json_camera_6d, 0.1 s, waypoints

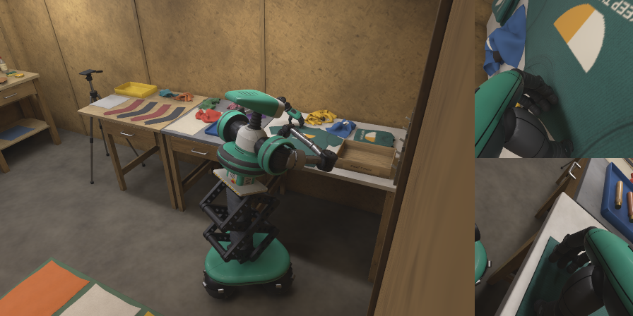R 214 -26 2190, 5 85 53, -88 -22 43, 52, tips 15 11 124, 21 79 125, 4 79 125, -12 78 122, -27 80 109. L 418 -231 2495, 16 68 71, -87 -24 42, 49, tips 15 -15 125, 20 -80 125, 4 -78 125, -12 -78 122, -27 -83 111. Base. Camera 1164, -5 -85 -53
{"right": {"position": [0.214, -0.026, 2.190], "rotation": [-0.480, 0.487, -0.730, -0.876, -0.217, 0.432], "gripper": 0.052, "thumb": [0.015, 0.011, 0.124], "index": [0.021, 0.079, 0.125], "middle": [0.004, 0.079, 0.125], "ring": [-0.012, 0.078, 0.122], "little": [-0.027, 0.080, 0.109]}, "left": {"position": [0.418, -0.231, 2.495], "rotation": [-0.457, 0.691, -0.560, -0.875, -0.235, 0.424], "gripper": 0.049, "thumb": [0.015, -0.015, 0.125], "index": [0.020, -0.080, 0.125], "middle": [0.004, -0.078, 0.125], "ring": [-0.012, -0.078, 0.122], "little": [-0.027, -0.083, 0.111]}, "base": [0.000, 0.000, 0.000]}

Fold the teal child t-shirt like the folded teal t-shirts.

{"right": {"position": [0.214, -0.023, 2.192], "rotation": [-0.477, 0.489, -0.731, -0.877, -0.207, 0.433], "gripper": 0.040, "thumb": [0.015, 0.017, 0.124], "index": [0.021, 0.072, 0.125], "middle": [0.004, 0.072, 0.126], "ring": [-0.012, 0.070, 0.122], "little": [-0.027, 0.072, 0.109]}, "left": {"position": [0.417, -0.229, 2.498], "rotation": [-0.461, 0.689, -0.560, -0.875, -0.246, 0.417], "gripper": 0.037, "thumb": [0.015, -0.021, 0.125], "index": [0.021, -0.075, 0.126], "middle": [0.004, -0.069, 0.125], "ring": [-0.012, -0.070, 0.122], "little": [-0.028, -0.091, 0.109]}, "base": [0.000, 0.000, 0.000]}
